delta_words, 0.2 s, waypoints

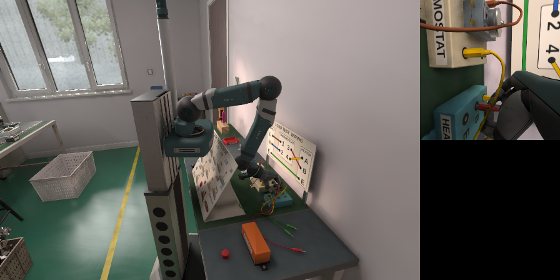R 310 640 783, 42 73 -54, 83 -7 55, 0, tips 16 36 106, 19 56 107, 7 45 62. Base. Camera 1491, -2 40 92, 100 4 0

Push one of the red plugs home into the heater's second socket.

R left 1 down 4 tipaway 0t503514493i503487493m500500500 B500500500
